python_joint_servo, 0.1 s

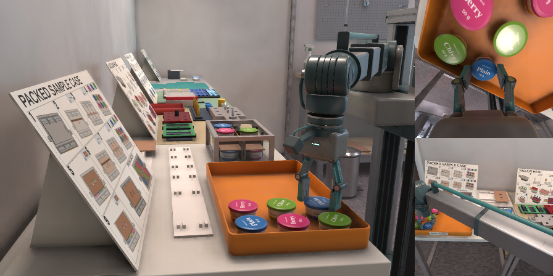R joints -56 90 223 223 0 -89 18, 551 755 45, 0 0 -100, 62 -79 0, 53. Torso joints 650. Camera 832 1409 328, -11 -97 -24, -99 11 0
arm.servo_j([-0.986, 1.563, 0.223, 0.223, -0.004, -1.562, 0.319])
arm.gripper.move(0.053)
torso.move(0.650)

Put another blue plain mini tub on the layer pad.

arm.servo_j([-0.972, 1.590, 0.219, 0.218, 0.012, -1.591, 0.293])
arm.gripper.move(0.049)
